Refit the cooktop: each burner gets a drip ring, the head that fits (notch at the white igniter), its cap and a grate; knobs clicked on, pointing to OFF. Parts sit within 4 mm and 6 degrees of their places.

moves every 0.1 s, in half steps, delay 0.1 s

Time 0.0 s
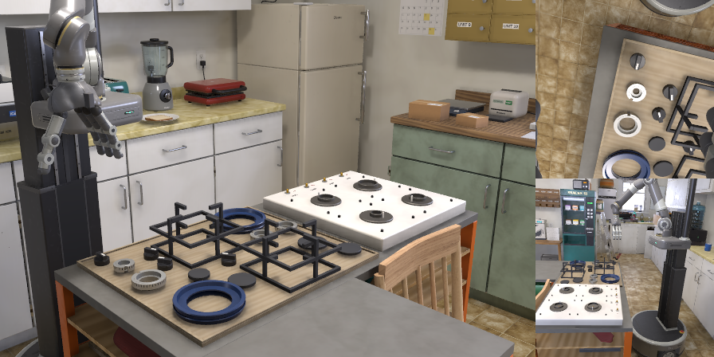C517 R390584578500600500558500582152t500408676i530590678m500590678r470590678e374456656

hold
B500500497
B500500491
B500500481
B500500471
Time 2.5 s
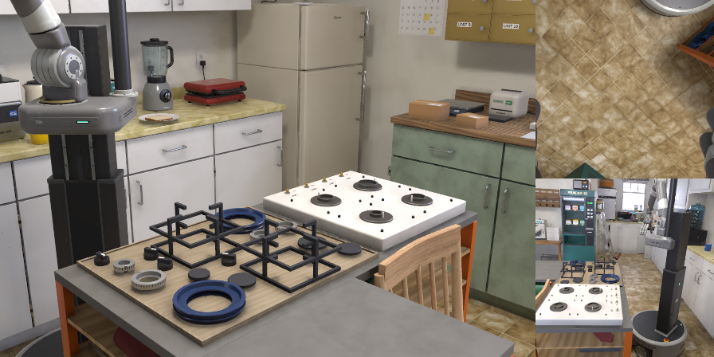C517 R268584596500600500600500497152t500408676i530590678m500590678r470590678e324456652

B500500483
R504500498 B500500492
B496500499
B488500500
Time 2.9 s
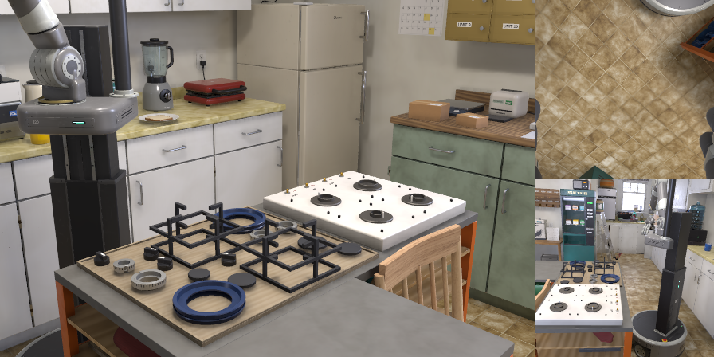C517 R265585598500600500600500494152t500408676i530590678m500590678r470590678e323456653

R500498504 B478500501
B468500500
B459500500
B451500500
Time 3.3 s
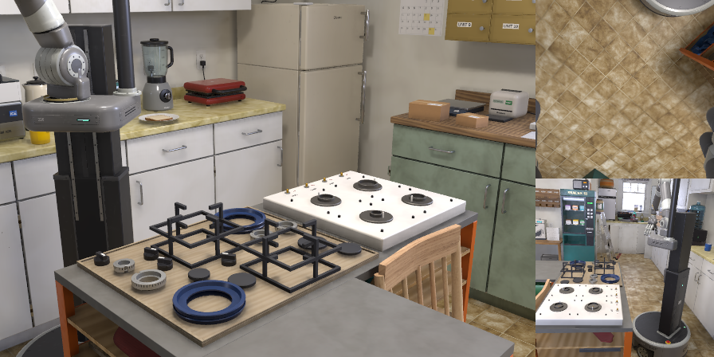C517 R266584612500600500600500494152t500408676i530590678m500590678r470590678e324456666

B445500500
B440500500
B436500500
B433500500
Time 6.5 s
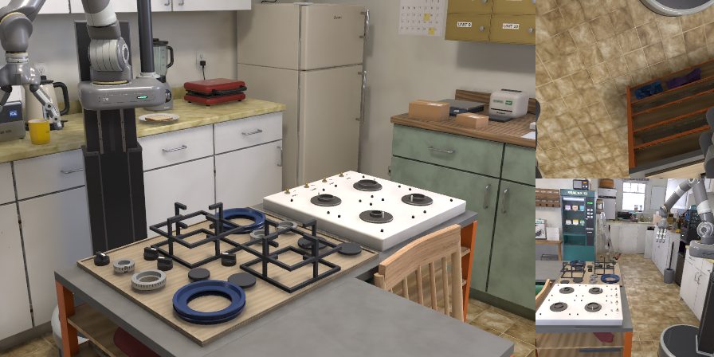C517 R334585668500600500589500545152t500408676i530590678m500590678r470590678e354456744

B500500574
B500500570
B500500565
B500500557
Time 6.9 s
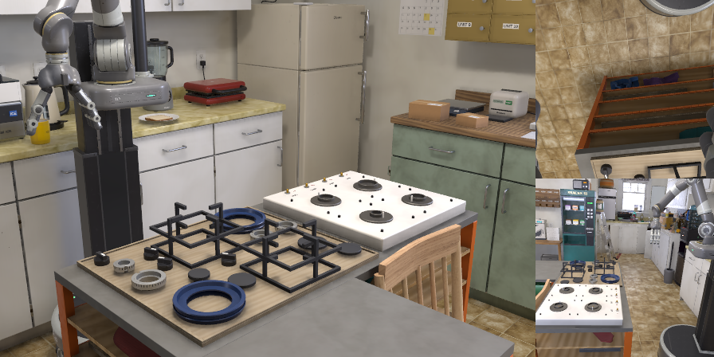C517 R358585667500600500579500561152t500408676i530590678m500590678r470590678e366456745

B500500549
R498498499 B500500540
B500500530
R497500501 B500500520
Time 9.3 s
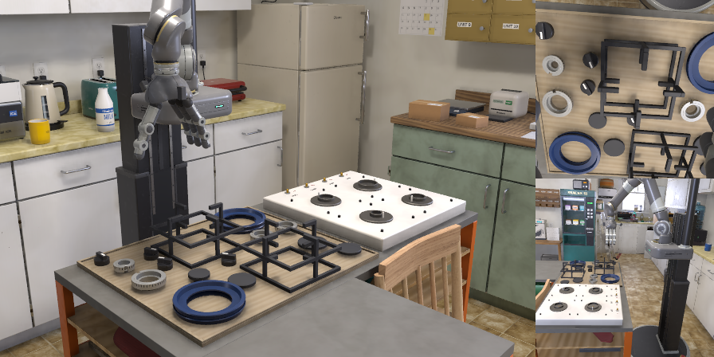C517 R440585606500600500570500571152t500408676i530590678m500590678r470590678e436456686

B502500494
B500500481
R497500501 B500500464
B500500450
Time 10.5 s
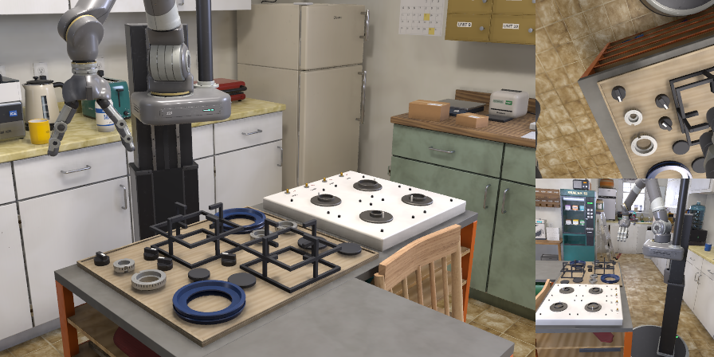C517 R386584608500600500593500537152t500408676i530590678m500590678r470590678e415456681

R504500500
R504500500
hold
hold
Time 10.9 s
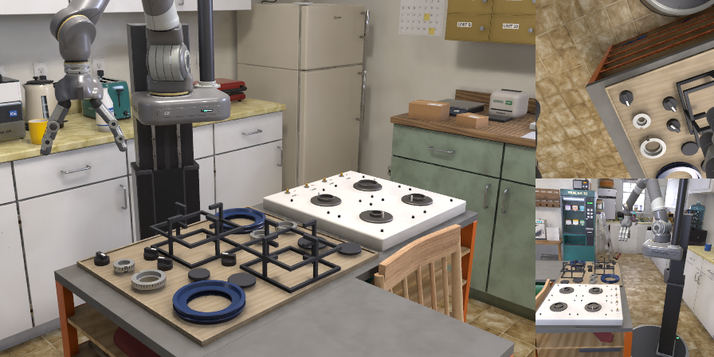C517 R385584608500600500593500536152t500408676i530590678m500590678r470590678e414456681

hold
hold
R500498500
Re500508507
Re502516513
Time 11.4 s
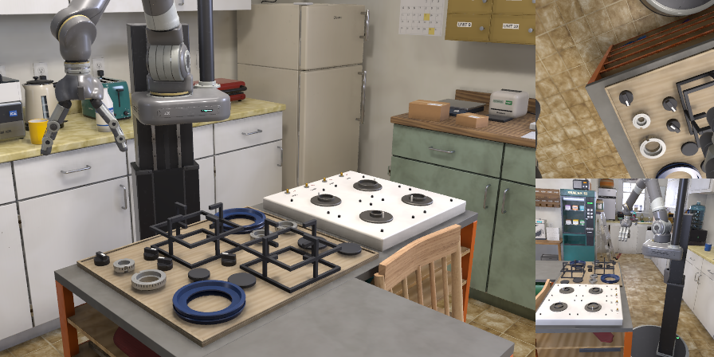C517 R385584608500600500593500536152t500408676i530590678m500590678r470590678e415456682

Re503520515
Re503522518
Re503528518
Re502530520
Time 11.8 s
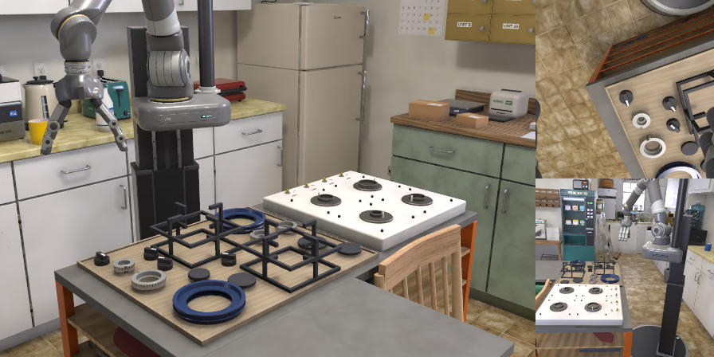C517 R385584608500600500593500536152t500408676i530590678m500590678r470590678e415462685

Re502532520
Re502534520
Re502534520
Re501534517
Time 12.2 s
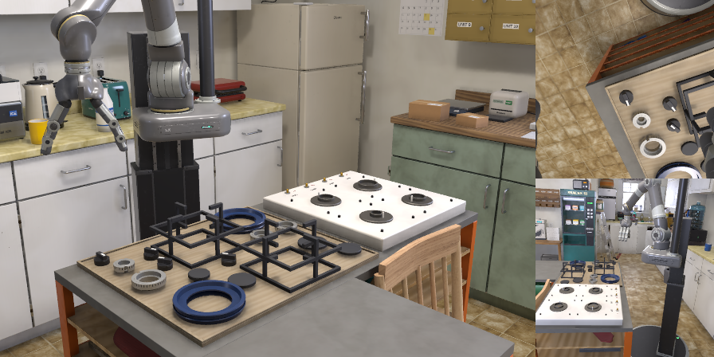C517 R385584608500600500593500536152t500408676i530590678m500590678r470590678e416469690

Re503532515
Re502528513
Re502524508
R500502500e501520505
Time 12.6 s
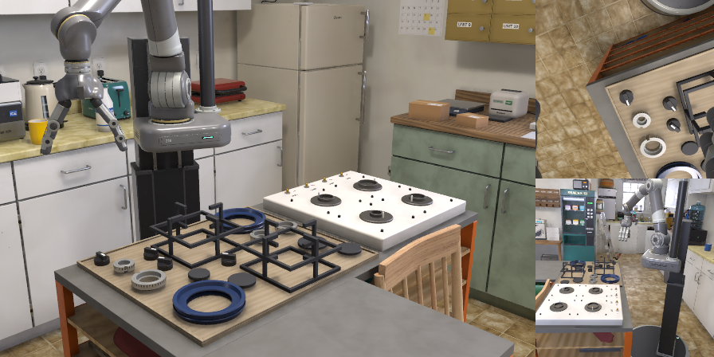C517 R385584608500600500593500536152t500408676i530590678m500590678r470590678e416475693

Re500514504
hold
hold
hold
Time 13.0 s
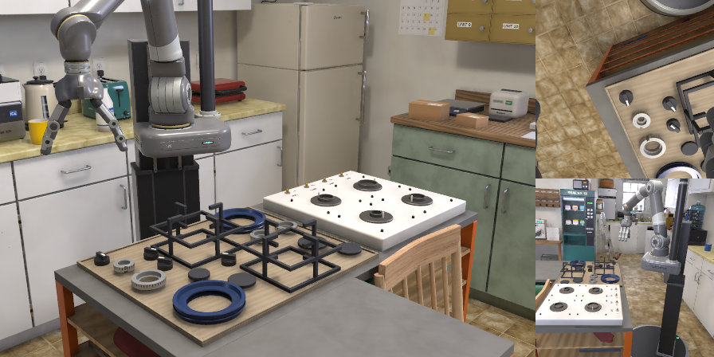C517 R385584608500600500593500536152t500408676i530590678m500590678r470590678e416477694

hold
Rt500498499i500502499m500502499r500502499
Rt500491494i500509495m500509495r500509495
Rt500481488i500519489m500519489r500519489
Rt500476483i500520488m500520488r500520488
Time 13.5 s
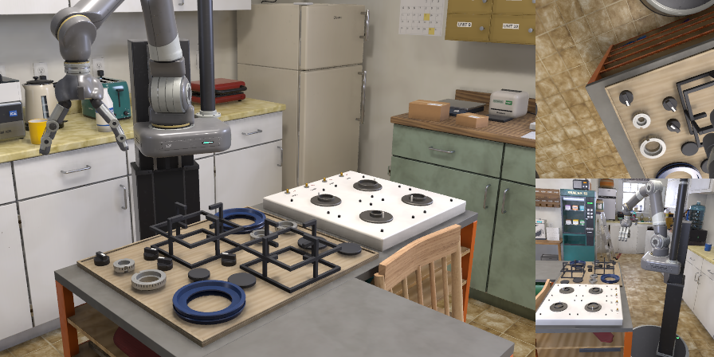C517 R385584608500600500593500536152t500400671i530599673m500599673r470599673e416477694

Rt500480484i500519487m500519487r500519487
Ri500512491m500512491r500512491
Rt500494494
hold
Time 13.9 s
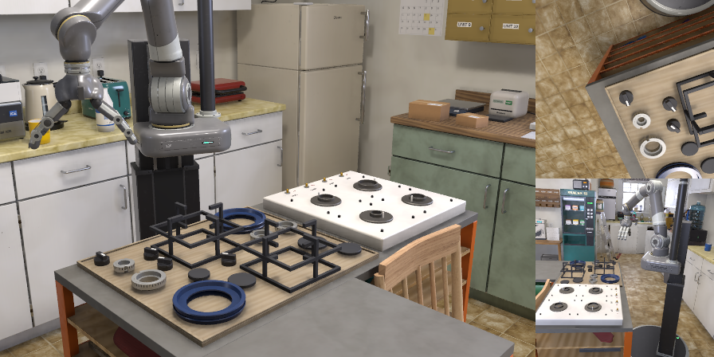C517 R385584608500600500593500536152t500381657i530618661m500618661r470618661e416477694

Rt500499499
R505494503500498500500t500508507i500491505m500491505r500491505
R515484506500496500500t500512510i500487508m500487508r500487508
R535484516500492500500t500511510i500488508m500488508r500488508
R561496527500488500500t500511509i500489508m500489508r500489508
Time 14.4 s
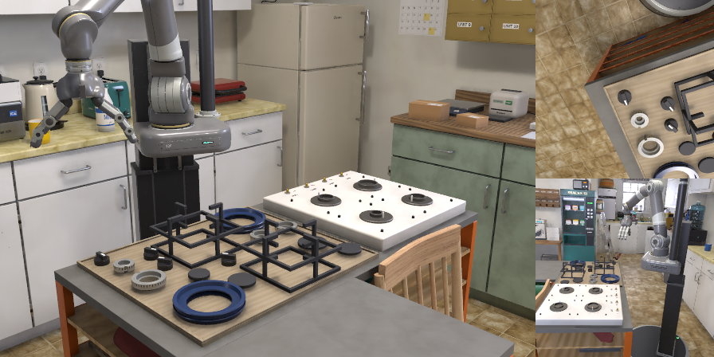C517 R387582609500600500592500538152t500388662i530609666m500609666r470609666e417476697

R580510533500484500500t500512508i500488508m500488508r500488508
R590522537500482500500t500505504i500496503m500496503r500496503
R591532538500482500500t500507504i500497501m500497501r500497501
R589536539501480498500t500502502i500497502m500497502r500497502
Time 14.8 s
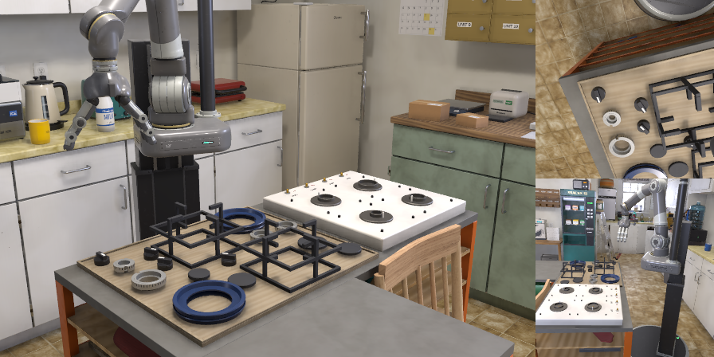C517 R405585616499600499587501549152t500397670i530599673m500599673r470599673e420474706

R587538538501480498500t500506504i500496503m500496503r500496503
R587538538501480498500
R587540538501480498500t500509504i500497501m500497501r500497501
R587542538500480500500t500502501i500498501m500498501r500498501
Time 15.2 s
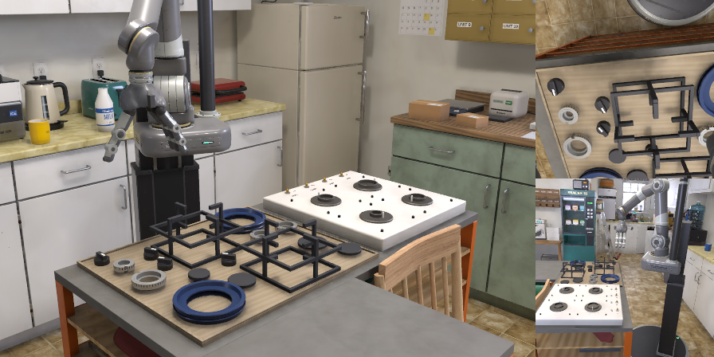C517 R424594625500600500579500562152t500403674i530595676m500595676r470595676e421474709

R587542538500480500500
R587542538501482498500
R587544538501482498500
R585544536499480497500
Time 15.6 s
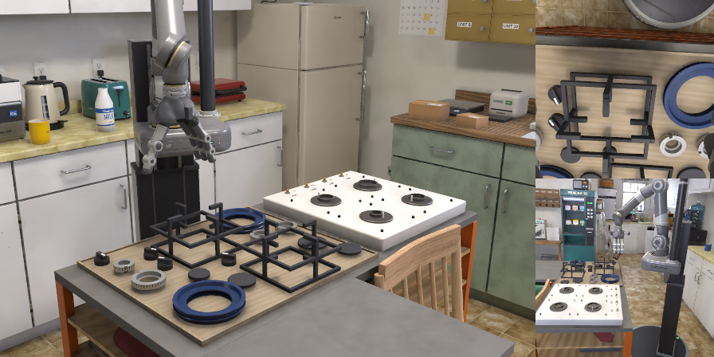C517 R444604633499600500569500573152t500404675i530594676m500594676r470594676e424474708

R584546535499480497500
R583548537501480498500
R582552534501480498500
R578558532499480497500
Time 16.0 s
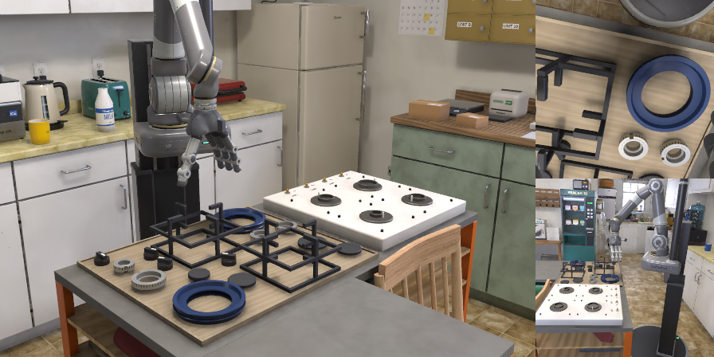C517 R462614641499600500557500582152t500404675i530594676m500594676r470594676e430476701

R572562531499482497500
R563564528501484498500
R545558518501486498500
R525546508499490497500
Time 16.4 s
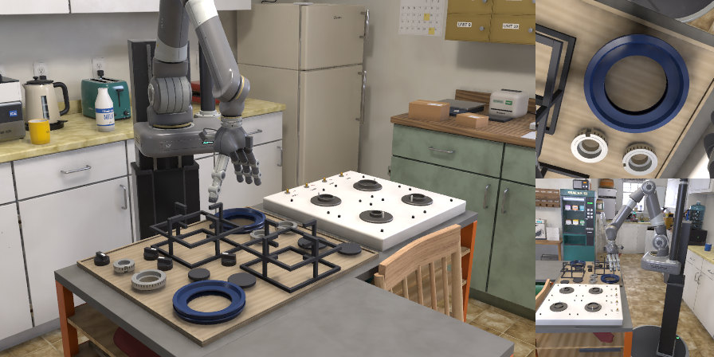C517 R478629647499600501544500590152t500404675i530594676m500594676r470594676e439480689

R510530503
hold
R500502500
hold
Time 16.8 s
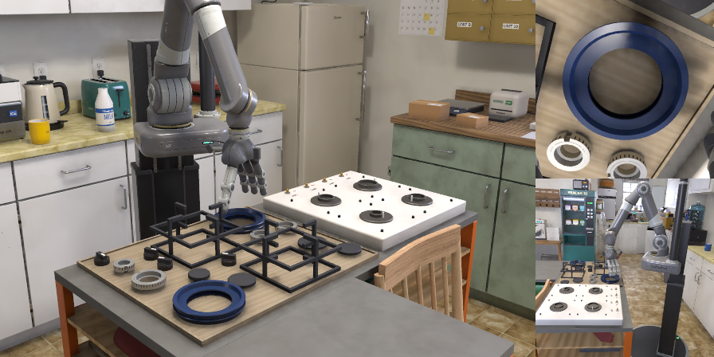C517 R479633648500600500543500590152t500404675i530594676m500594676r470594676e441482686

hold
hold
R497514501
R497532501
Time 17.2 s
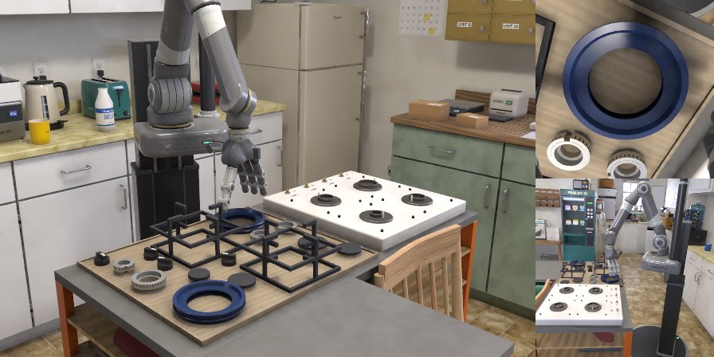C517 R479635648500600500543500590152t500404675i530594676m500594676r470594676e442482685

R499548502
R499552502
R496544502499498502500
R499530502
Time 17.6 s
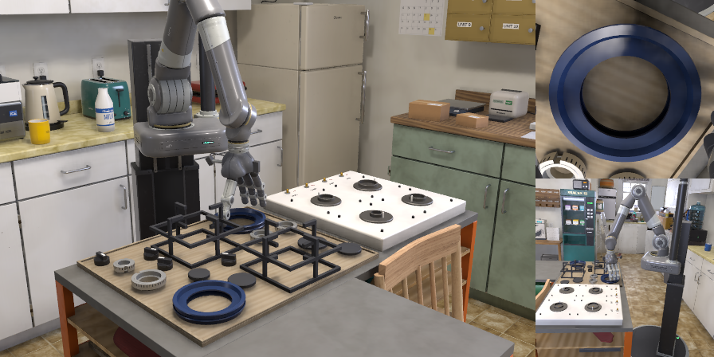C517 R479645648500600500542500591152t500404675i530594676m500594676r470594676e447487678

R500514500498500499500
hold
hold
hold
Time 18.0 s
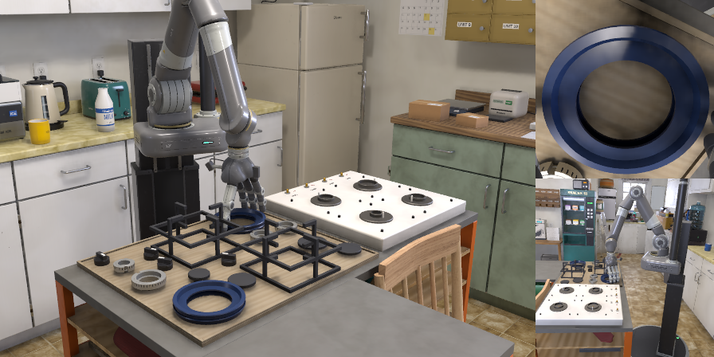C517 R479647648500600500542500591152t500404675i530594676m500594676r470594676e449488677

Rt500505502i500495502m500495502r500495502
Rt500513502i500487502m500487502r500487502
Rt500512501i500488501m500488501r500488501
Rt500506500i500495500m500495500r500495500
Rt500496499i500497499m500502500r500501499
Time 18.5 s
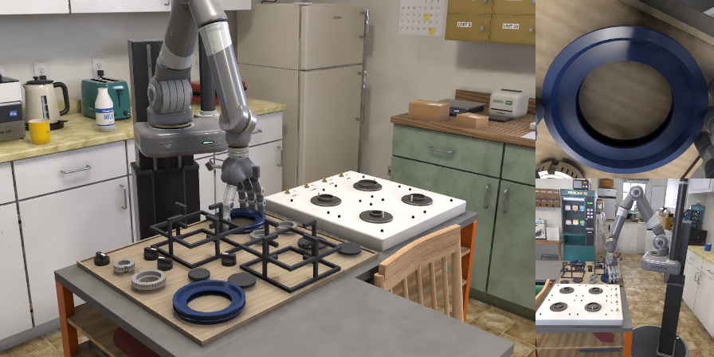C517 R479647648500600500542500591148t500414676i530581678m500585677r470582678e449488677

Rt500506503i500497501m500494502r500496501
Rt500517505i500492502m500488503r500491502
R500500500t500526506i500489503m500485503r500487503
hold
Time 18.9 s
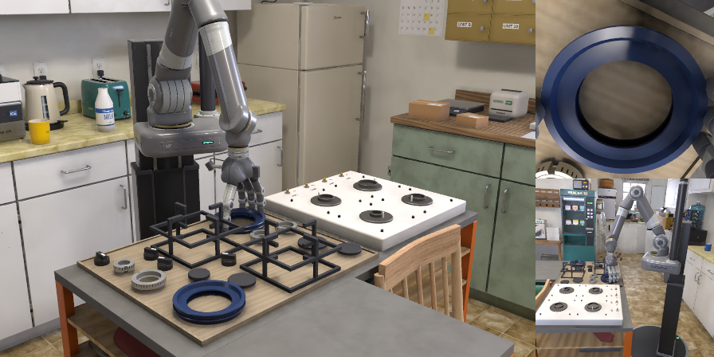C517 R479647648500600500542500591146t500415677i530578679m500583678r470581678e449488677

Rt500525505i500489502m500484503r500487503
hold
hold
R500492500
R500482500
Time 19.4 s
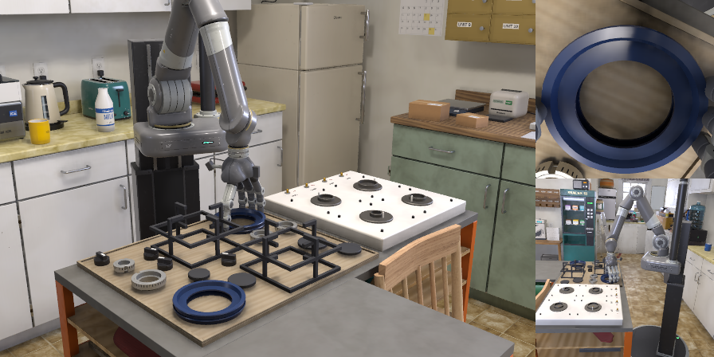C517 R479646648500600499542501591146t500415677i530578679m500583678r470580678e448487678

R502468501500500500500
R510458503
R530452513500504500500
R551454523500506500500
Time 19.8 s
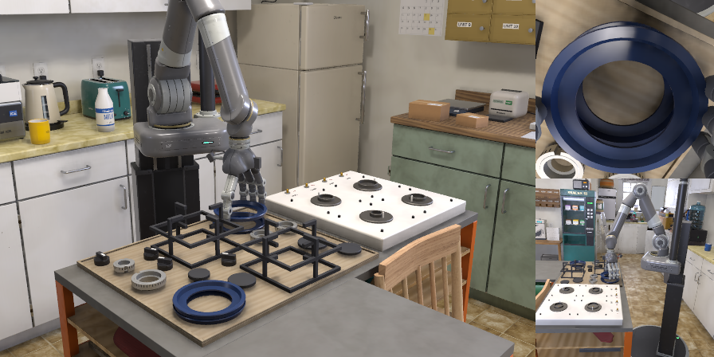C517 R482638650500600499543501590146t500415677i530578679m500583678r470580678e445483684

R572460531500506500500
R585468536502506501500t500523505i500490502
R590476540502506501500
R594482542500506500500
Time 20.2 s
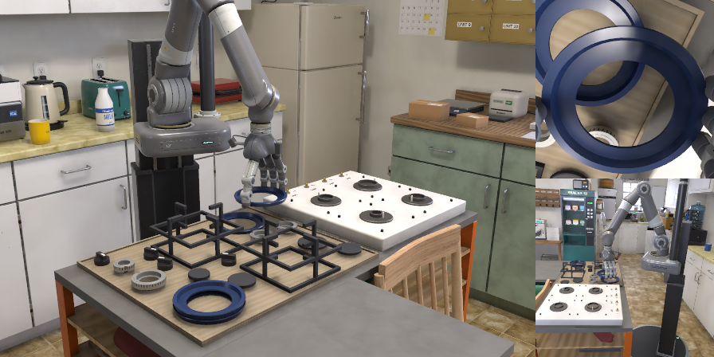C517 R499630657499600499548501588146t500415677i530578679m500583678r470580678e449483690

R594486542501506498500
R594490542501506498500e544514512
R593492543501506498500
R593494543500506500500
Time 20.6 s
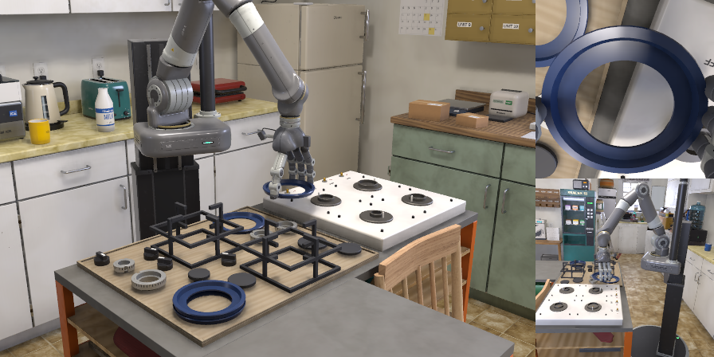C517 R520628666500600500552500585146t500414677i530578679m500583678r470580678e459486692

R589496539500506500500
R585502536501506498500
R571508533501504498500
R556514526501504498500
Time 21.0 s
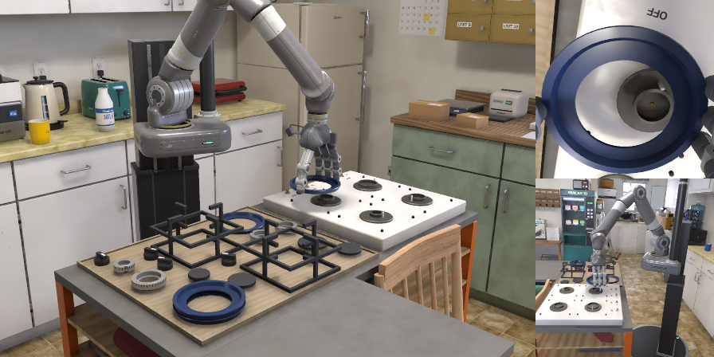C517 R539629675499600500556501583146t500414677i530578679m500583678r470580678e470491693

R536518517
R519520507499502497500
R508512502
R500502500
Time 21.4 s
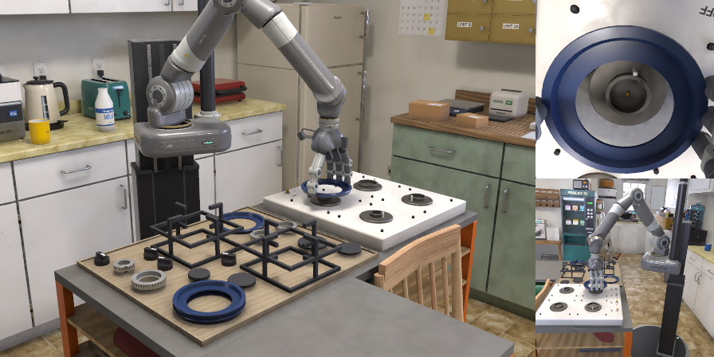C517 R545632677500600500558500582146t500414677i530578679m500583678r470580678e475495693

R498498499
hold
hold
hold
R498516503
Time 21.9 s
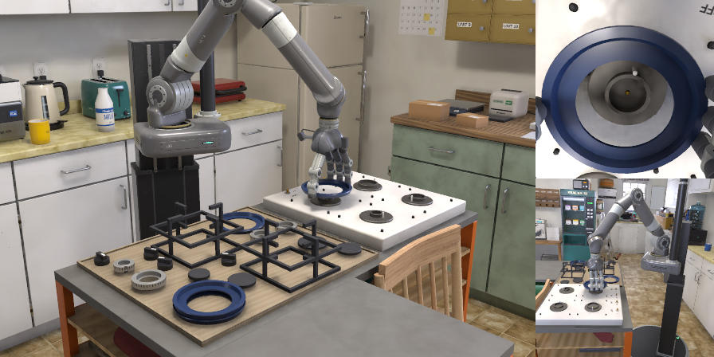C517 R544632677500600500557500582146t500414677i530578679m500583678r470580678e475495693

R499532506
R499536506
R501530503
R499520502
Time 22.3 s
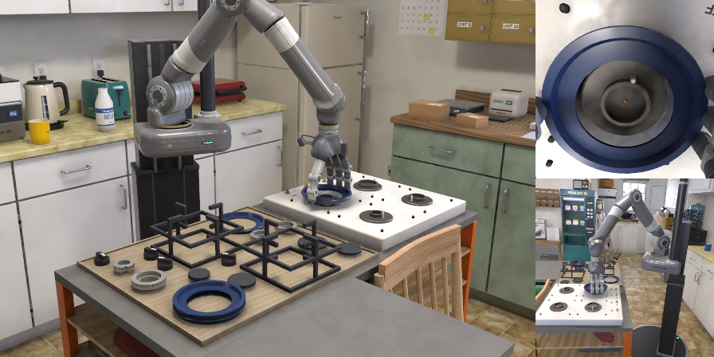C517 R544639678500600500557500582146t500414677i530578679m500583678r470580678e479498692

R500510500
R500504500
R498504499
R498504499
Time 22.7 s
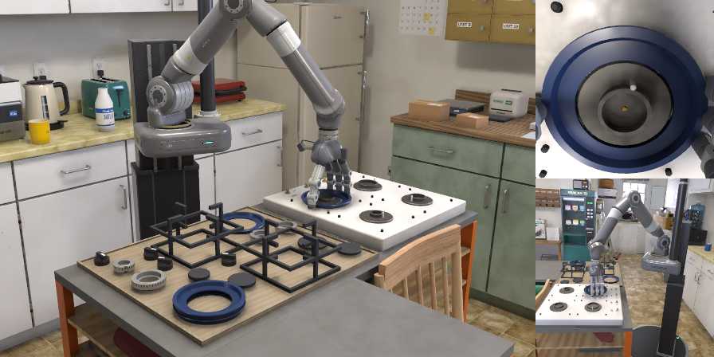C517 R544641678500600500557500582146t500414677i530578679m500583678r470580678e479499691

R500504500
hold
hold
R499502502t500511503i500496501m500492502r500494501
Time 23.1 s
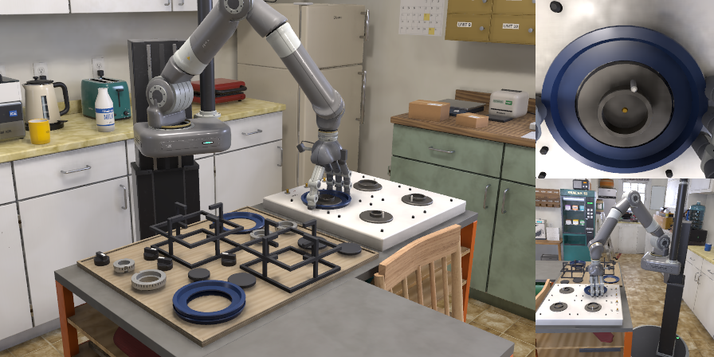C517 R544642678500600500557499582146t500414677i530578679m500583678r470580678e479499691

Rt500501500i500500501m500500501r500500501
Rt500499500i500502500m500502500r500502500
Rt500498500i500503500m500503500r500503500
R501500503t500497500i500504500m500503500r500503500
Rt500495499i500511499m500507499r500508499
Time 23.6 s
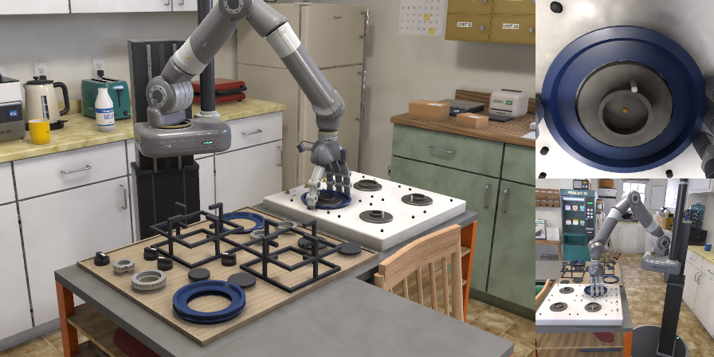C517 R544642678500600500557499582152t500411676i530580679m500586678r470583678e479499691

Rt500494498i500514497m500507498r500509498
Rt500493497i500509497r500507498
Rt500496499
R498500499m500501500
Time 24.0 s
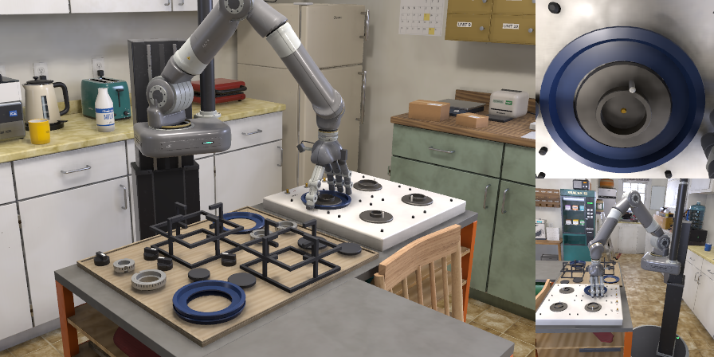C517 R544642678500600500557500582152t500405674i530593677m500593676r470593677e480499691

R499498497i500501500
R499484497t500501500r500501500
R497468498502502501500
R477454491502510501500
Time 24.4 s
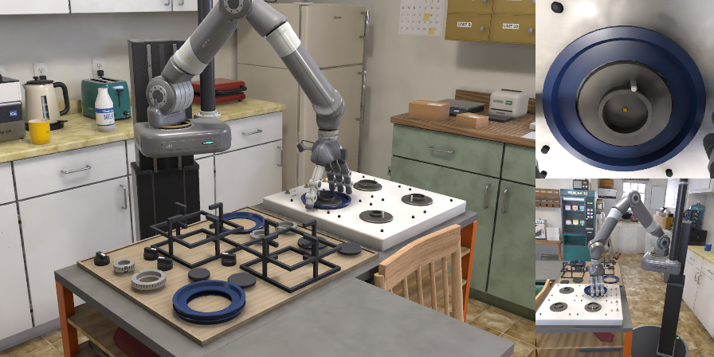C517 R544639678500600500557500582152t500404674i530594676m500594676r470594676e478497691

R457448479500518500500
R432458469500526500500
R417474463500530500500
R413488458500530500500e451470508
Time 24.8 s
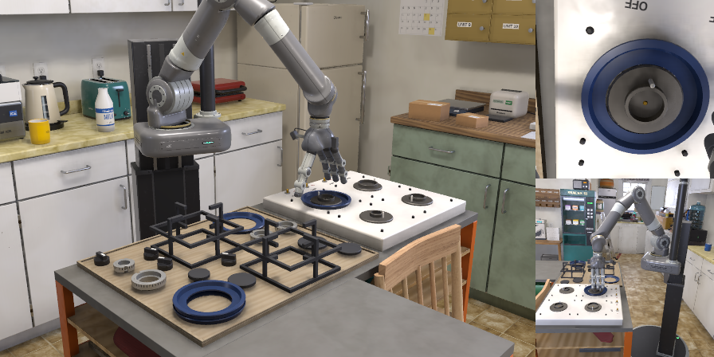C517 R533630673500600500570500572152t500404674i530594676m500594676r470594676e466489693

R412494457502528501500e456476507
R410498460501528503500e457480502
R409500458499528502500e458482501
R411502459499528502500
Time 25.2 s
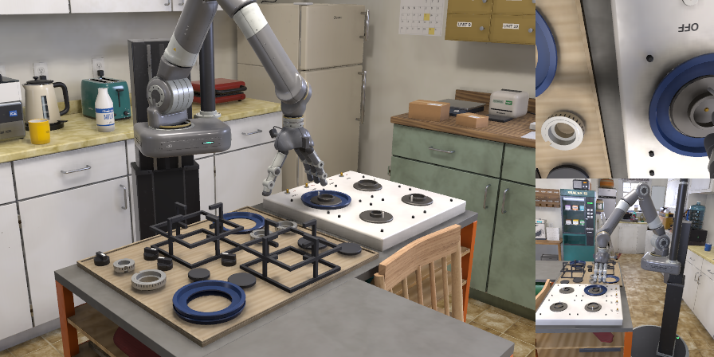C517 R513629664501600500584499555152t500404674i530594676m500594676r470594676e455484694

R411504459501528503500
R411508459501528503500
R411512459500528500500
R418518461500528500500
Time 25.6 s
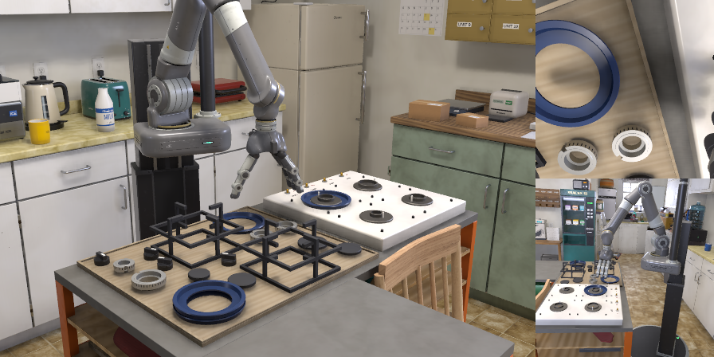C517 R493630655500600501594500535152t500404674i530594676m500594676r470594676e448481693

R427522466499526502500
R450526478499520502500
R474526489499512502500
R490516494
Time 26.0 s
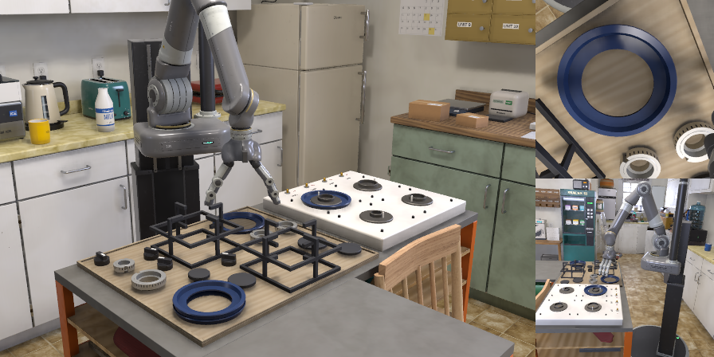C517 R480635649501600500598499518152t500404674i530594676m500594676r470594676e447482688

R497506498
R500500500500500500500
hold
R500502500
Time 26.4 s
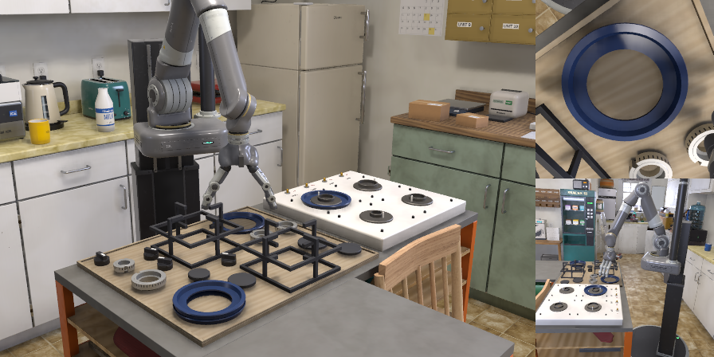C517 R479637648500600500598500517152t500404674i530594676m500594676r470594676e447483688

R500514500
R497530501
R497546501
R499554502
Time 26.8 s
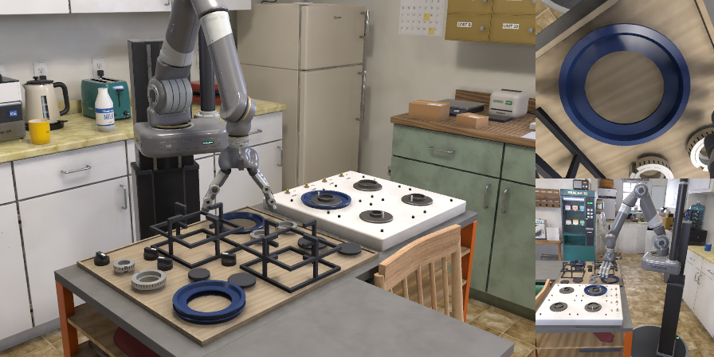C517 R479641648500600500598500517152t500404674i530594676m500594676r470594676e451486683

R501546503
R502530501
R500514500
hold
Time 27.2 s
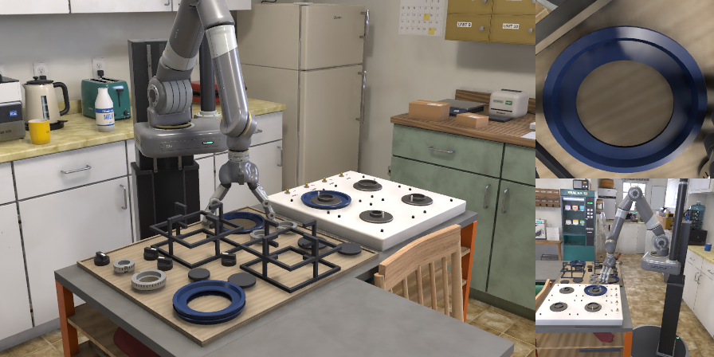C517 R479650648500600501598500517152t500404674i530594676m500594676r470594676e455490678

hold
Rt500509502i500490502m500491502r500490502
Rt500513502i500487502m500487502r500486502
Rt500510501m500490501r500490501
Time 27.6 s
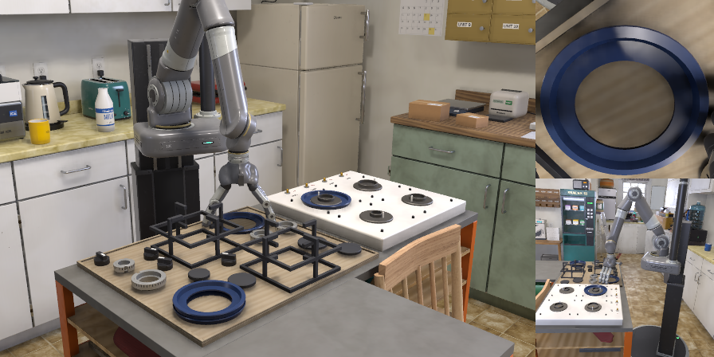C517 R479650648500600500598500517152t500408675i530589677m500590677r470589677e455490678

Rm500494500r500494500
Rt500500501i500499500m500498501r500499500
Rt500509505i500495502m500493503r500495502
Rt500519506i500490503m500488504r500490503
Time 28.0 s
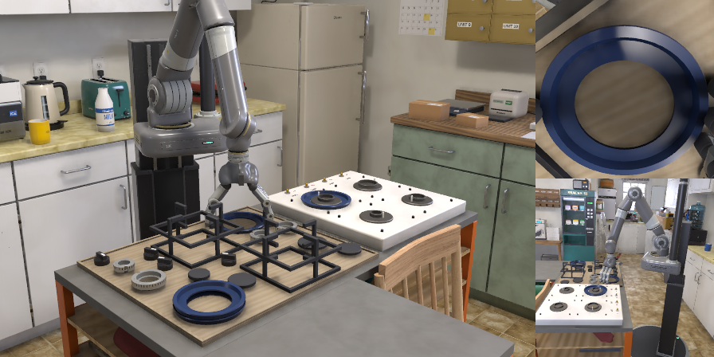C517 R479650648500600500598499517151t500411675i530583678m500585677r470583677e454490678

Rt500527507i500486504m500484504r500486504
Rt500525506r500488503
R497506501t500524505m500482504
Ri500489502r500489502
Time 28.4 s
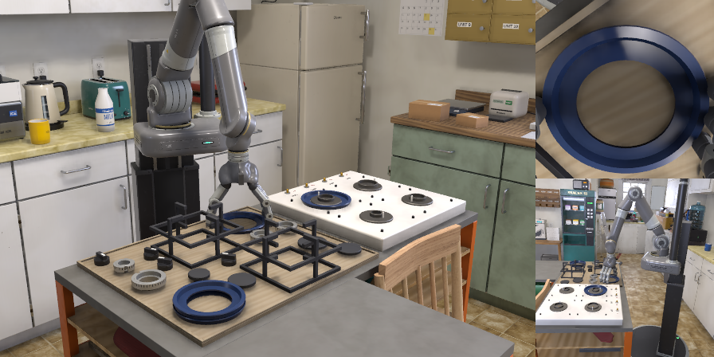C517 R479649648500600501598500517148t500415677i530580679m500585677r470581678e454489678

Rm500481504
hold
R500500500
R500488500500500500500
R502472501
R504456505500504500500
R520450514500508500500
